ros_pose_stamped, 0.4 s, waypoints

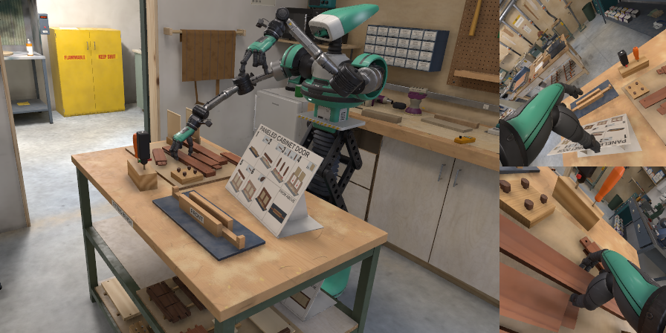R 601 -343 31, 0 0 -100, 100 -3 0, 55, tips 15 12 124, 24 82 126, 7 82 125, -10 40 66, -21 39 60. L 535 62 477, 0 0 -100, -100 0 0, 96, tips 15 12 123, 23 -106 124, 6 -106 125, -10 -40 66, -21 -39 60. Base. Camera 1535 1217 700, -61 -70 -37, -77 64 6
right_pose: {position: {x: 0.6010, y: -0.3431, z: 0.0306}, orientation: {x: 0.717, y: 0.697, z: 0.001, w: 0.001}}
right_gripper: {position: 0.0547}
right_thumb: {thumb_x: 0.0152, thumb_y: 0.0123, thumb_z: 0.1243}
right_index: {index_x: 0.0236, index_y: 0.0818, index_z: 0.1256}
right_middle: {middle_x: 0.0069, middle_y: 0.0822, middle_z: 0.1252}
right_ring: {ring_x: -0.0100, ring_y: 0.0403, ring_z: 0.0663}
right_little: {little_x: -0.0214, little_y: 0.0390, little_z: 0.0599}
left_pose: {position: {x: 0.5353, y: 0.0617, z: 0.4770}, orientation: {x: 0.707, y: -0.707, z: -0.001, w: 0.002}}
left_gripper: {position: 0.0960}
left_thumb: {thumb_x: 0.0151, thumb_y: 0.0123, thumb_z: 0.1230}
left_index: {index_x: 0.0232, index_y: -0.1056, index_z: 0.1243}
left_middle: {middle_x: 0.0059, middle_y: -0.1062, middle_z: 0.1253}
left_ring: {ring_x: -0.0097, ring_y: -0.0404, ring_z: 0.0664}
left_little: {little_x: -0.0215, little_y: -0.0389, little_z: 0.0597}
base: {forward: 0.0000, left: 0.0000, turn_left: 0.000}

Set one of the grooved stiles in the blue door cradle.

right_pose: {position: {x: 0.6007, y: -0.3426, z: 0.0309}, orientation: {x: 0.720, y: 0.694, z: 0.000, w: 0.004}}
right_gripper: {position: 0.0269}
right_thumb: {thumb_x: 0.0172, thumb_y: 0.0334, thumb_z: 0.1243}
right_index: {index_x: 0.0219, index_y: 0.0700, index_z: 0.1256}
right_middle: {middle_x: 0.0037, middle_y: 0.0704, middle_z: 0.1252}
right_ring: {ring_x: -0.0100, ring_y: 0.0404, ring_z: 0.0659}
right_little: {little_x: -0.0212, little_y: 0.0390, little_z: 0.0602}
left_pose: {position: {x: 0.5351, y: 0.0615, z: 0.4771}, orientation: {x: 0.707, y: -0.707, z: 0.000, w: 0.000}}
left_thumb: {thumb_x: 0.0151, thumb_y: 0.0120, thumb_z: 0.1231}
left_index: {index_x: 0.0226, index_y: -0.1057, index_z: 0.1242}
left_middle: {middle_x: 0.0055, middle_y: -0.1062, middle_z: 0.1253}
left_ring: {ring_x: -0.0097, ring_y: -0.0405, ring_z: 0.0662}
left_little: {little_x: -0.0212, little_y: -0.0386, little_z: 0.0606}
